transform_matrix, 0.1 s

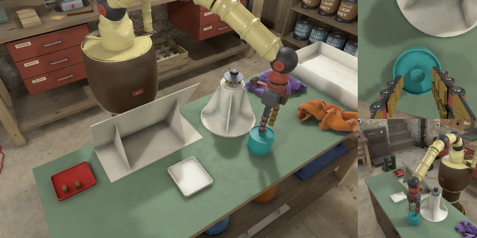R 773 288 911, 0 -1 -100, -36 93 0, 48. Camera 1241 -362 1637, -63 36 -68, 51 86 -2
matrix: -0.932 -0.363 -0.003 0.773 -0.363 0.932 -0.006 0.288 0.005 -0.005 -1.000 0.911; gripper: 0.048

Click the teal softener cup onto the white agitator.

matrix: -0.932 -0.363 -0.001 0.773 -0.363 0.932 -0.005 0.288 0.002 -0.004 -1.000 0.893
